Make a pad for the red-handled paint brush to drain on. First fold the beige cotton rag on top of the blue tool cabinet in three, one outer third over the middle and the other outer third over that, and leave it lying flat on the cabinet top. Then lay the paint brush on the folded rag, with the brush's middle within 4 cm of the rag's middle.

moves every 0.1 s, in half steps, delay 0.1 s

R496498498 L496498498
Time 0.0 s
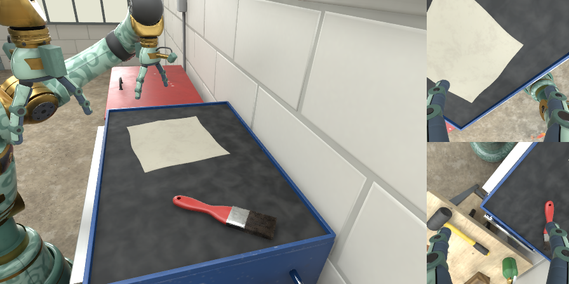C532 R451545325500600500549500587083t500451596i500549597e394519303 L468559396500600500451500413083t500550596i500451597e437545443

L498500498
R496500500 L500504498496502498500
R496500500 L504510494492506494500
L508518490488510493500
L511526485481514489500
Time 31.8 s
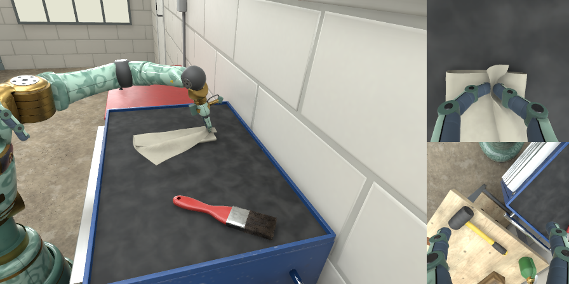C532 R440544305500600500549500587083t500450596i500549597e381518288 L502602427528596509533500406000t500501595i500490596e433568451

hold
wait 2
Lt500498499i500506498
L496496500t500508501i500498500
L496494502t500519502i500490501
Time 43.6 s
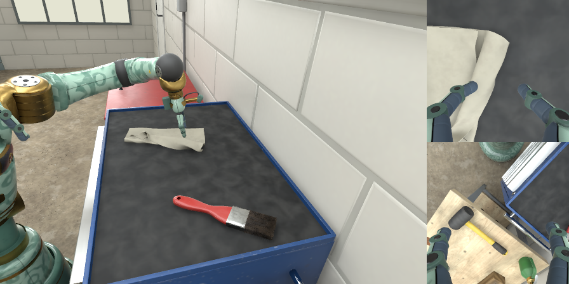C532 R440544305500600500549500587083t500450596i500549597e381518288 L485591407518598502508500400037t500524597i500476597e435567450

hold
L498504498506502500500t500505500i500494500
L500508498514504499500t500506500
L500514498524504501500
L500520498532504502500
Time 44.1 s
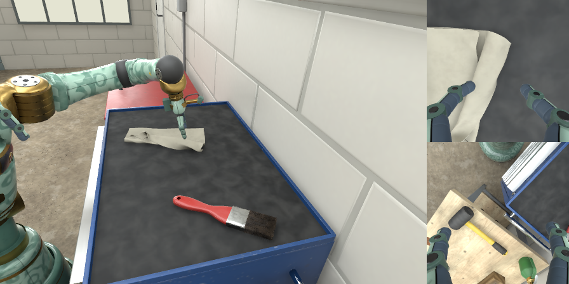C532 R440544305500600500549500587083t500450596i500549597e381518288 L485592407519598506507505400044t500528597i500473597e436567449

L502524496534504502500
L502526498532504502500
L500532498524504501500
L498534500514502501500
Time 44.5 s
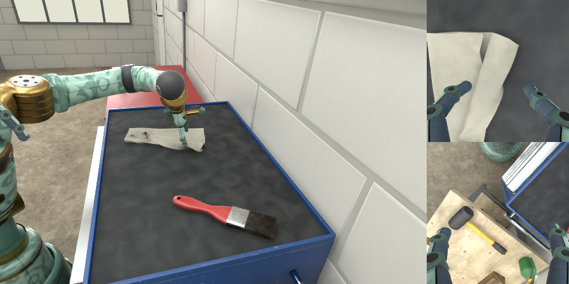C532 R440544305500600500549500587083t500450596i500549597e381518288 L486597407517594529504529404048t500530597i500471597e441570444

L496526506
L497516514
L495506522
L495500528
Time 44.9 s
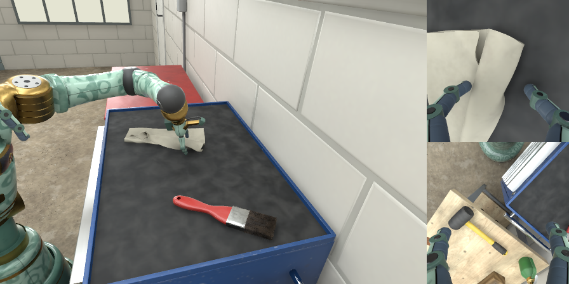C532 R440544305500600500549500587083t500450596i500549597e381518288 L486603409517592534503535406048t500530597i500471597e441571444

L497494530t500499500
L497490528
L497482524
L497478524
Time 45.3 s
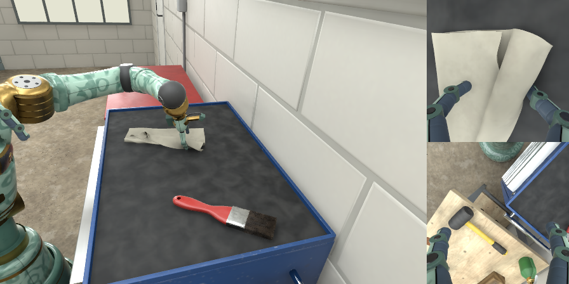C532 R440544305500600500549500587083t500450596i500549597e381518288 L486603415517592534503534406048t500530597i500471597e438570447

L497482526
L497486526
L497490520
L497494514
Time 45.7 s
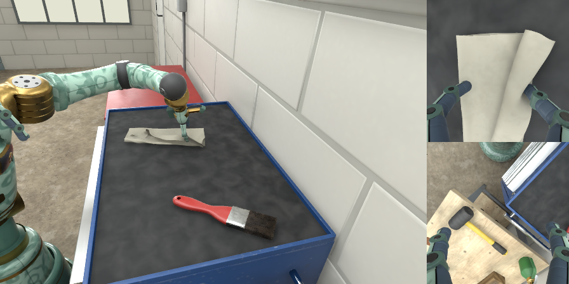C532 R440544305500600500549500587083t500450596i500549597e381518288 L486599420517592534503534406048t500530597i500471597e435568450

L498496508
hold
hold
L496498498
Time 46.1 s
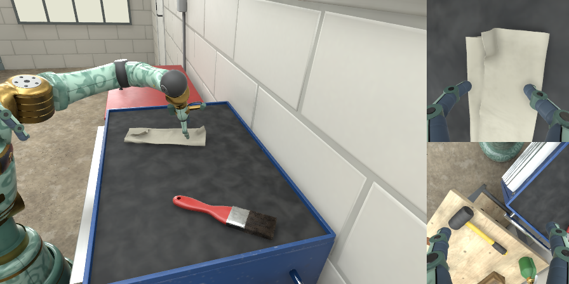C532 R440544305500600500549500587083t500450596i500549597e381518288 L486599422517592534503534406048t500530597i500471597e433568451

hold
hold
hold
hold
L488492499500496500500
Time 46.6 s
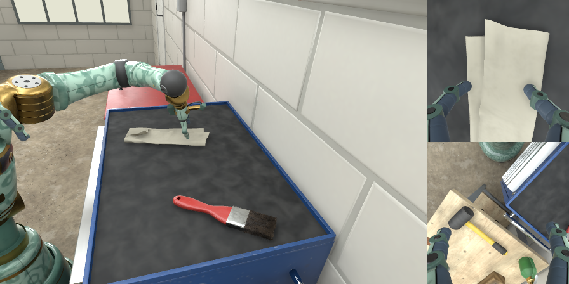C532 R440544305500600500549500587083t500450596i500549597e381518288 L486599422517592534503534406048t500530597i500471597e433568451

L476484499500490502500
L462476498498480502500
L452472498498474504500
L458478500498478504500
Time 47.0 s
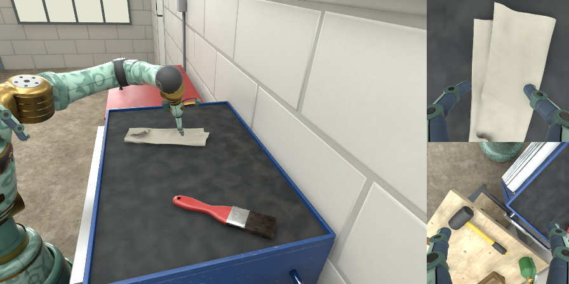C532 R440544305500600500549500587083t500450596i500549597e381518288 L481595422512593535512534407048t500530597i500471597e432567451

L470488499498486502500
L476492499498488502500e498498502
L478492499500488502500e496496500
Re504500500 L480492497500490502500e496480502
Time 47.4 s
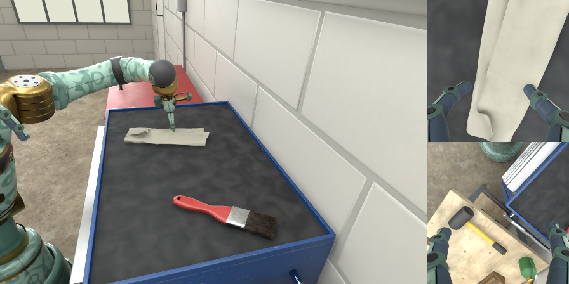C532 R440544305500600500549500587083t500450596i500549597e381518288 L474593422506593535522533408048t500530597i500471597e430566453

L478494497500490502500
L462494498500482504500
L446494497498472504500e474454509
L438496499498468504500e466440508
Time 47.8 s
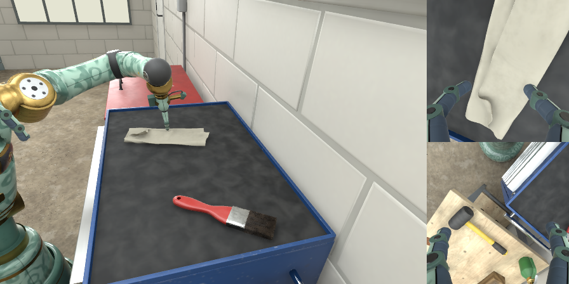C532 R440544305500600500549500587083t500450596i500549597e381518288 L468592422500594535532534411048t500530597i500471597e428562454

L438498499498468506500e464436504
L440498499498468506500e464438500
L442498499498468506500e466444496
L454498498498474504500e472462497
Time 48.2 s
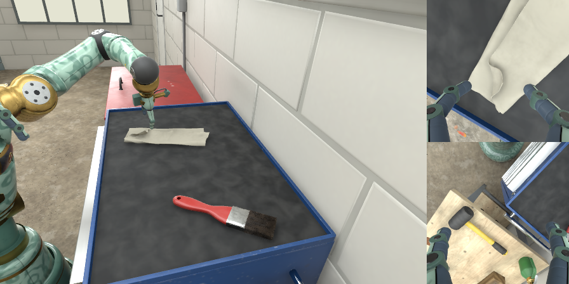C532 R440544305500600500549500587083t500450596i500549597e381518288 L456592422488594533550534421048t500529597i500471597e420548455

L468500500498482502500
L480500499
hold
hold
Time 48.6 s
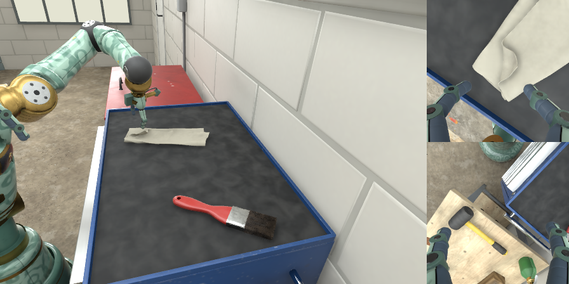C532 R440544305500600500549500587083t500450596i500549597e381518288 L450592422483594530558534426048t500529597i500471597e415542455

L498498500
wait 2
L502512502
L506526504
L506536504
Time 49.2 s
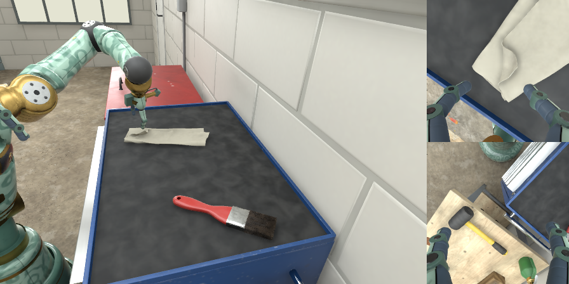C532 R440544305500600500549500587083t500450596i500549597e381518288 L450593422483594530558534426048t500529597i500471597e415543455

L502540504500498500500
L496532508
L489518513500500500500
L483506519
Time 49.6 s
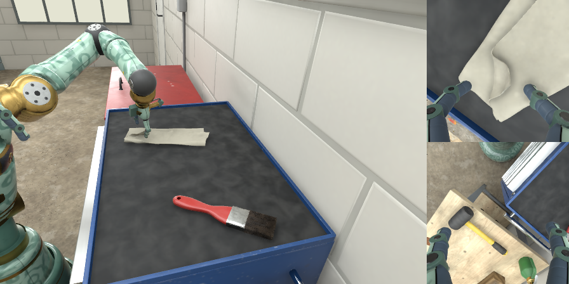C532 R440544305500600500549500587083t500450596i500549597e381518288 L451601423482594530559534427048t500529597i500471597e417544455

L479500523
L475498525
L473498527
L475498527
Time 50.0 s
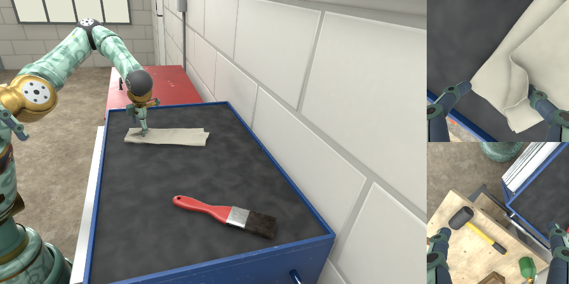C532 R440544305500600500549500587083t500450596i500549597e381518288 L448602428482594530559534427048t500529597i500471597e411540455

L475498527
L475498527
L475498525
L475498525
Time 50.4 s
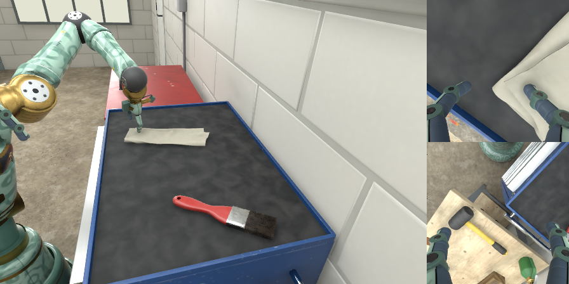C532 R440544305500600500549500587083t500450596i500549597e381518288 L443602434482594530559534427048t500529597i500471597e403536455

L475498527
L475492525
L477484523
L481468521e460500500
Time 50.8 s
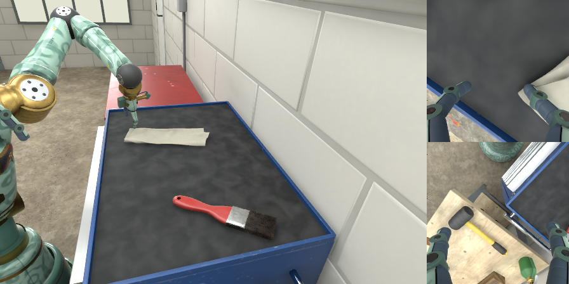C532 R440544305500600500549500587083t500450596i500549597e381518288 L438602440482594530559534427048t500529597i500471597e396534454

L485456517e458512506
L486458511e468514506
L490468506e480510505
L494482502
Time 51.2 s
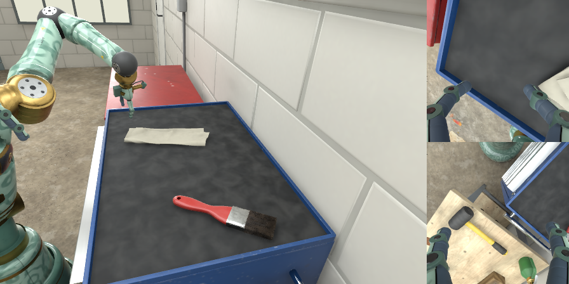C532 R440544305500600500549500587083t500450596i500549597e381518288 L435594443482594530559534427048t500529597i500471597e387535455

hold
L498498500
hold
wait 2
L507496486498504498500t500505500i500495500
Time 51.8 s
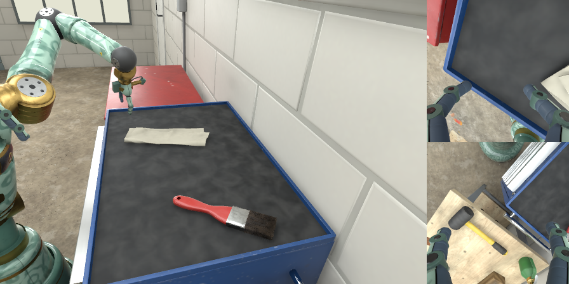C532 R440544305500600500549500587083t500450596i500549597e381518288 L435592444482594530559534427048t500529597i500471597e386535455

L522492467498510496500
L539490444496518494500
L551490428494522494500
L558492417492524492500
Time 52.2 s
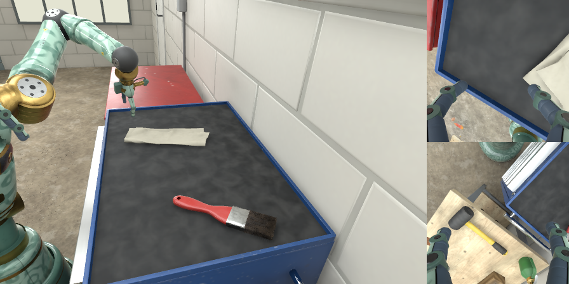C532 R440544305500600500549500587083t500450596i500549597e382518288 L440591437487595529554532422056t500534597i500467597e392536456

L560496415492526492500
L560498415492526492500
L560498417492526492500e607554485
L553498425494522492500e595550477
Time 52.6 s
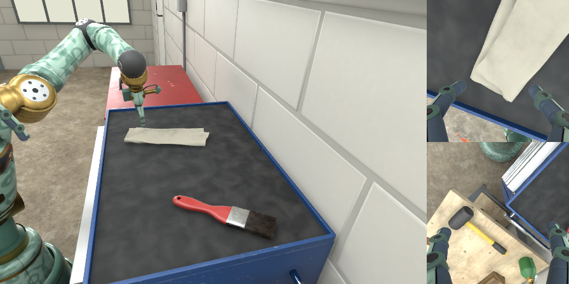C532 R440544305500600500549500587083t500450596i500549597e381518288 L453590419497597525539524411057t500534597i500466597e413543456

L545498436494518492500e571520471
L543496440494518492500e550474460
L549496432494522492500e545440442
L556498419492526492500
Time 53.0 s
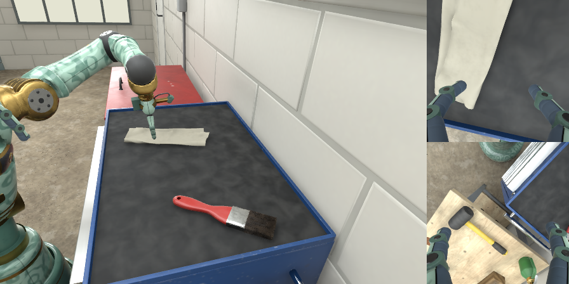C532 R440544305500600500549500587083t500450596i500549597e381518288 L465590405505598520527518405057t500534597i500466597e429546449

L560500413492526492500
L562500413492526492500
L562498415492528490500
L560498415492528490500e545494426
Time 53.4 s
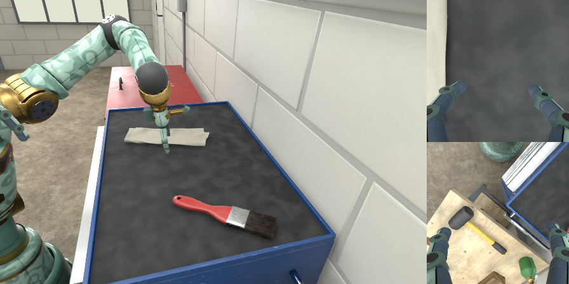C532 R440544305500600500549500587083t500450596i500549597e381518288 L478590386514598513509512401057t500534597i500466597e439535433

L560498415492526492500e545504426
L560498417492526492500
L560498417492526490500
L560498417492526490500
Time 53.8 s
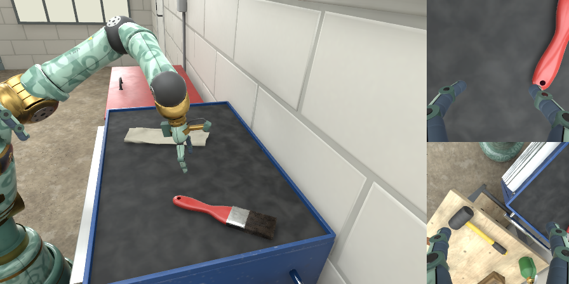C532 R440544305500600500549500587083t500450596i500549597e381518288 L492590368521598503489506401057t500534597i500466597e448534417

L560498417492524492500
L556498423494524492500e531540426
L543498440494518492500e530552449
L526498463496512494500e525550469
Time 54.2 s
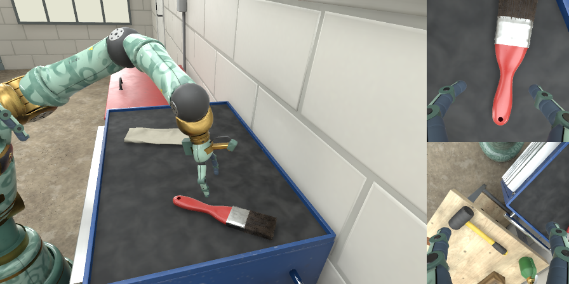C532 R440544305500600500549500587083t500450596i500549597e381518288 L506590350526596493471501404057t500534597i500466597e454539401

L511498483e513534485
hold
L498498502500500500500
hold
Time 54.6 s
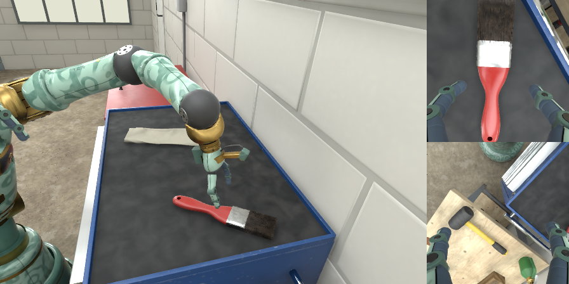C532 R440544305500600500549500587083t500450596i500549597e381518288 L510590344528595490466500406057t500534597i500466597e457546398

hold
L496498500
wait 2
L496498502
hold
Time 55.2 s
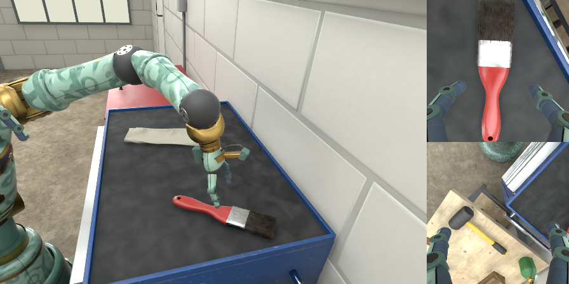C532 R440544305500600500549500587083t500450596i500549597e381518288 L510590345528596490465500406057t500534597i500466597e457546398

hold
L496500500
L496510502
L498526502
L500544502
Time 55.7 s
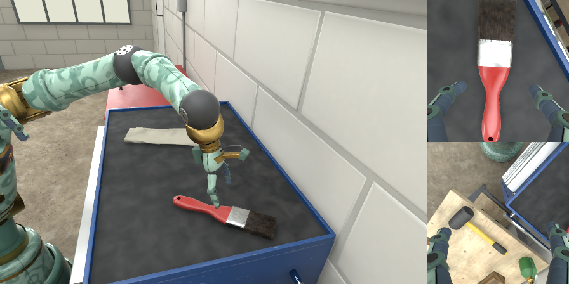C532 R440544305500600500549500587083t500450596i500549597e381518288 L510591345528596490465500406057t500534597i500466597e457546398

L502554502
L500550504
L498540502
L496528500
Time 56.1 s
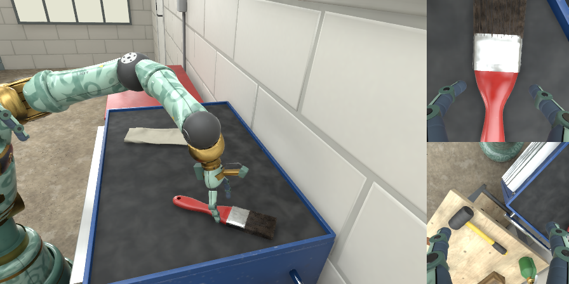C532 R440544305500600500549500587083t500450596i500549597e381518288 L511602345528596490466500406057t500534597i500466597e458550398

L496516500
hold
L498500500
L498500500
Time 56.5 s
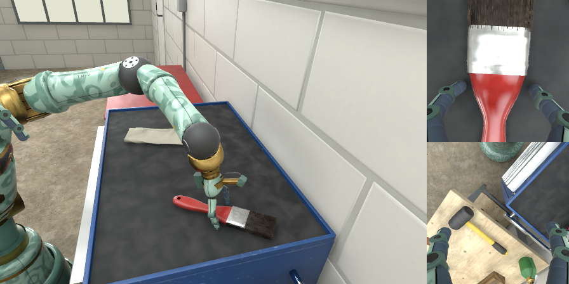C532 R440544305500600500549500587083t500450596i500549597e381518288 L511606345528596490465500406058t500534597i500466597e459552398

hold
Lt500494500i500505500
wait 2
Lt500498500i500505500
Li500505500
Lt500499500i500505500
Lt500503500i500505500
Li500505500
Li500505500
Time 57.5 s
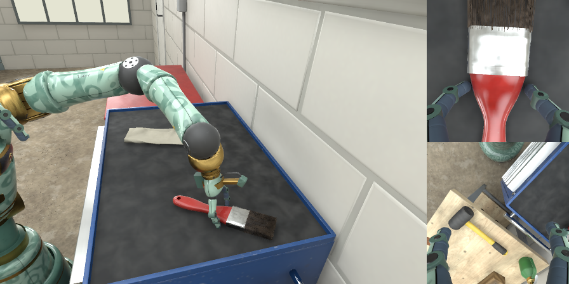C532 R440544305500600500549500587083t500450596i500549597e381518288 L511606345528596490465500406050t500532597i500471596e459552398

Lt500500499i500501501
Lt500482498i500524495
Lt500467489i500542479
Lt500461480i500548462
Lt500465482i500542469
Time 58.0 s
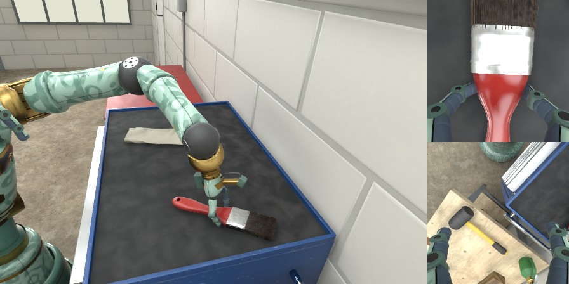C532 R440544305500600500549500587083t500450596i500549597e381518288 L511606345528596490465500406036t500526596i500479596e459552398

Lt500469486i500538477
Lt500477493i500530487
Lt500480495i500527490
hold
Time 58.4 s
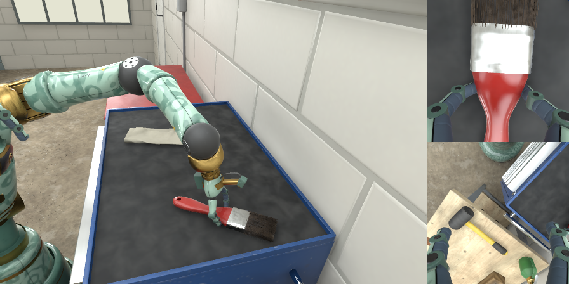C532 R440544305500600500549500587083t500450596i500549597e381518288 L511606345528596490465500406035t500525596i500478596e459552398

Lt500479494i500528489
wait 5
L498500502
hold
Lt500477493i500530487
Lt500473490i500534482
Lt500469487i500538477
Lt500465482i500542469
L498494500t500463479i500544464
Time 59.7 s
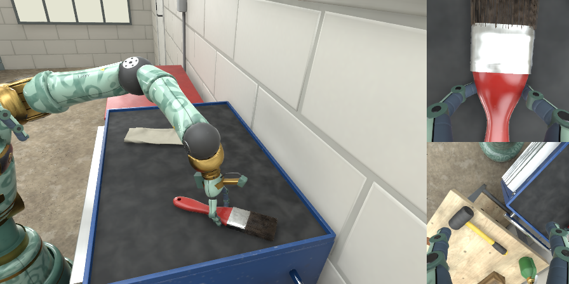C532 R440544305500600500549500587083t500450596i500549597e381518288 L511606345528596490465500406035t500525596i500479596e459552398

L496486500t500462477i500545461
L494470502t500465480i500544465
L492458508t500471487i500539476
L489448515t500478493i500532486
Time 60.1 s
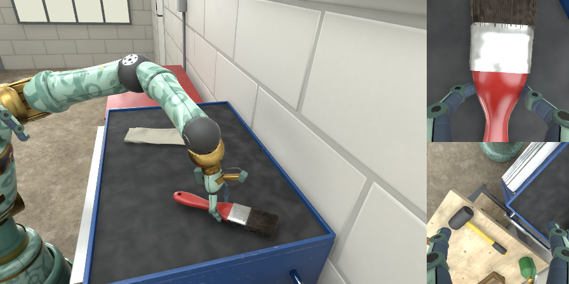C532 R440544305500600500549500587083t500450596i500549597e381518288 L511602346528596490466500406034t500524595i500478596e459550398

L487448519t500477493i500533485e493482518
L489458517t500473490i500538479e495490516
L491472512t500470487i500541473
L492484508t500467483i500544467
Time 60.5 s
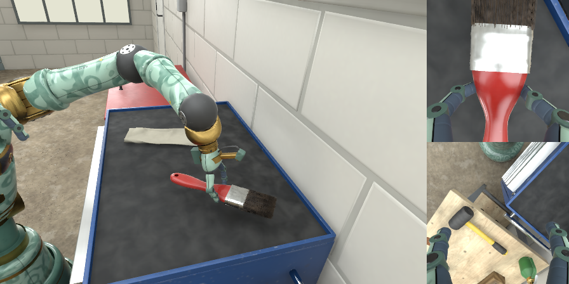C532 R440544305500600500549500587083t500450596i500549597e381518288 L509593349528596490465500406035t500524596i500478596e457546403

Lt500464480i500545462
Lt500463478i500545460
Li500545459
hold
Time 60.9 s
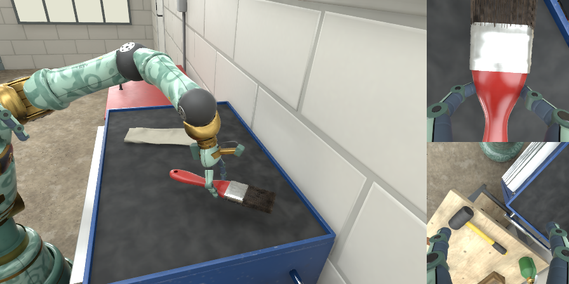C532 R440544305500600500549500587083t500450596i500549597e381518288 L508592350528596490465500406034t500523595i500478596e457545404

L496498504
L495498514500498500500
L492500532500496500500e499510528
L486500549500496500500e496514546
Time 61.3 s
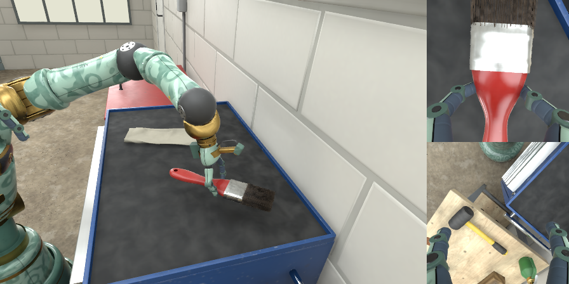C532 R440544305500600500549500587083t500450596i500549597e381518288 L508592352528596490466500406034t500523595i500478596e456545405

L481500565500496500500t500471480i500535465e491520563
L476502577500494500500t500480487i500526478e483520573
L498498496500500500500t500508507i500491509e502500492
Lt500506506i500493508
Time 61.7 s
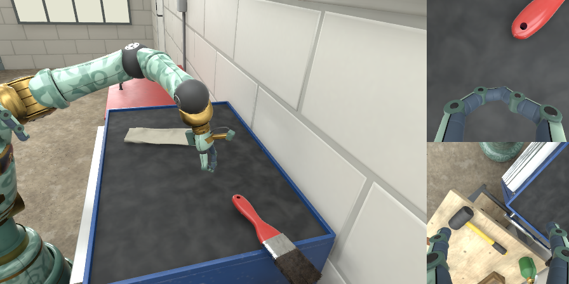C532 R440544305500600500549500587083t500450596i500549597e381518288 L505593365528596491470500405000t500505591i500500590e454549419

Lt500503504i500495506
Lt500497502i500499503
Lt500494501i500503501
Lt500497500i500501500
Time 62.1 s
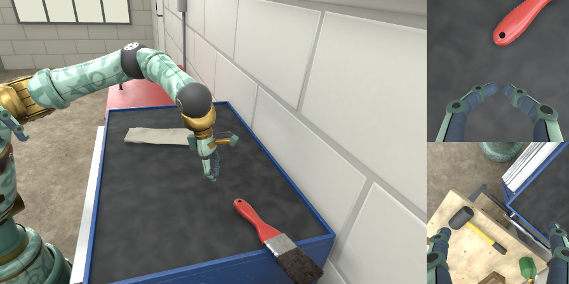C532 R440544305500600500549500587083t500450596i500549597e381518288 L506592360528596491468500405002t500508597i500495597e455548414

L500498496498504498500t500514500i500483500
L504498492496508494500t500521500i500478500
L512500489494514490500e500496494
L517502483489522486500t500509499e500492492
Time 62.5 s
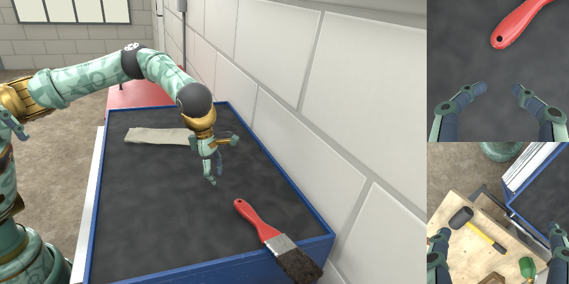C532 R440544305500600500549500587083t500450596i500549597e381518288 L507593359530595487464499407029t500521597i500481597e455548414

L521500479487526485500e502498492
L521500479487528483500e504504494
L523502479487528483500
L523500477487528483500
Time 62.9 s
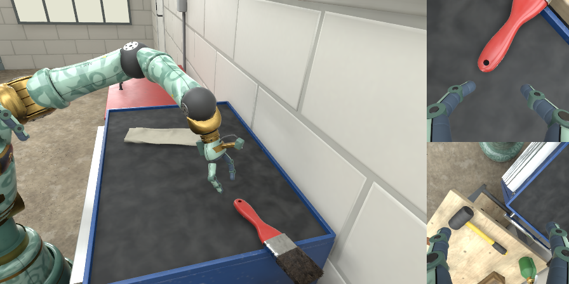C532 R440544305500600500549500587083t500450596i500549597e381518288 L513593354536589472446496416041t500526596i500474597e455547414

L523500477487528483500e505508488
L523502477487528485500e505510486
L523500477485528483500e507514486
L521502477485528483500e509520486
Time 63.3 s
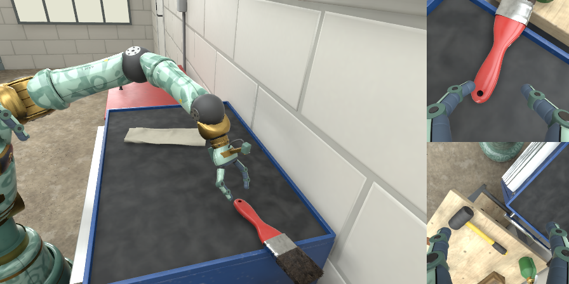C532 R440544305500600500549500587083t500450596i500549597e381518288 L519594349539581456429496429041t500527596i500474597e456549412

L521500479487526483500e511522481
L521500479487526485500e511524477
L517502483489522486500e509520478
L511500487494516490500e507512478
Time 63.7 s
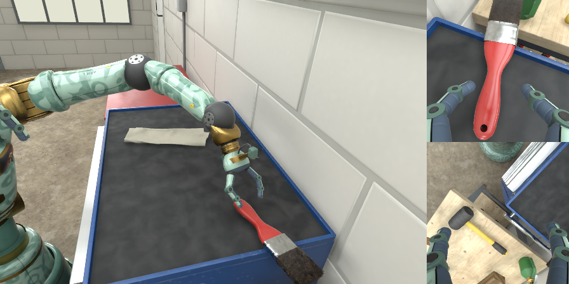C532 R440544305500600500549500587083t500450596i500549597e381518288 L524594344538571441417498445041t500527596i500474597e458553409

L504498492498510494500e503508484
Le502504490
hold
hold
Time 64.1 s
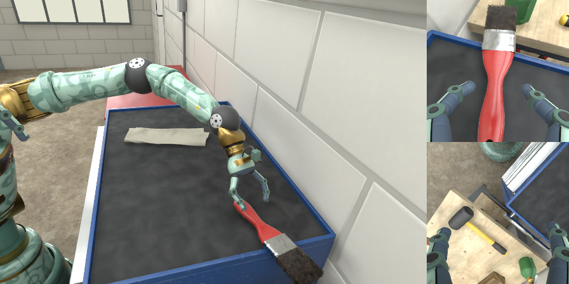C532 R440544305500600500549500587083t500450596i500549597e381518288 L525594343537568437414500450041t500527596i500474597e459555407

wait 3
L496496498
hold
hold
L498506496498500498500
L500514494496500496500e505506486
L504524490494500496500e503498474
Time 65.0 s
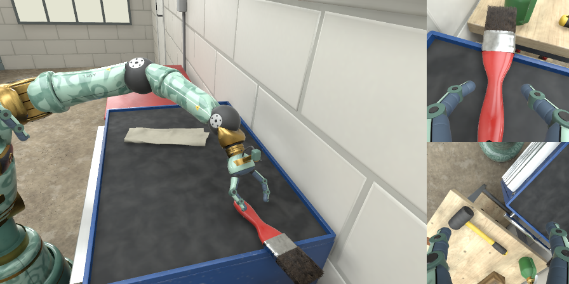C532 R440544305500600500549500587083t500450596i500549597e381518288 L526595342537568437414500450041t500527596i500474597e459555407

L505530488492500496500e504500466
L504530490e504506468
L502524494498500498500e503506472
L498518498e501504480
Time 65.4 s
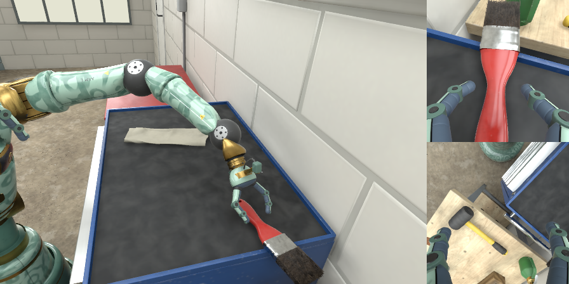C532 R440544305500600500549500587083t500450596i500549597e381518288 L527601340538564434413500450041t500527596i500474597e459554402

L498508498e499504486
L496504500
L496500500
hold
